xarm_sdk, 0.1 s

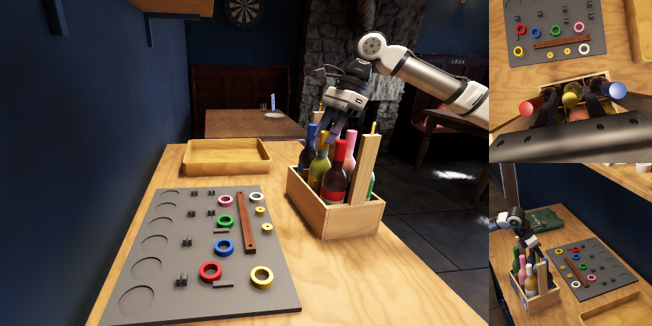R 491 -574 237, 37 1 -93, 3 -100 0, 46. Base. Camera 809 -4 427, -17 -90 -40, -98 18 2
arm.set_servo_cartesian([490.7, -574.3, 236.7, -179.7, -21.9, 1.4])
arm.set_gripper_position(352)
base.move(0.0, 0.0, 0.0)

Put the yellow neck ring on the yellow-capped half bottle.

arm.set_servo_cartesian([490.7, -574.3, 251.2, -179.7, -21.9, 1.4])
base.move(0.0, -0.1, 0.0)
